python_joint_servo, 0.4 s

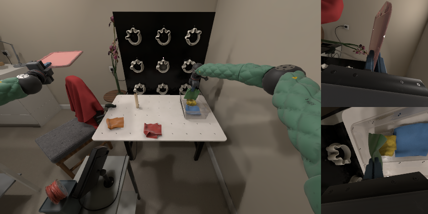R joints 97 26 -113 57 -82 64 118, 1082 -246 151, 25 -2 -97, -97 -5 -25, 3. L joints 111 88 -111 113 -11 -40 10, 806 668 436, 96 26 11, -11 -2 99, 6. Torso joints 650. Base. Head 2 36. Camera 153 8 644, 80 3 -60, 4 -100 0
right.servo_j([1.689, 0.450, -1.969, 0.998, -1.438, 1.119, 2.068])
right.gripper.move(0.003)
left.servo_j([1.937, 1.538, -1.941, 1.965, -0.193, -0.698, 0.169])
left.gripper.move(0.006)
torso.move(0.650)
base.move(0.000, 0.000, 0.000)
head.move(0.035, 0.630)

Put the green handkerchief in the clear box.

right.servo_j([1.724, 0.550, -2.044, 1.245, -1.538, 0.998, 2.244])
right.gripper.move(0.001)
left.servo_j([1.936, 1.536, -1.942, 1.962, -0.198, -0.697, 0.174])
left.gripper.move(0.005)
head.move(0.034, 0.628)
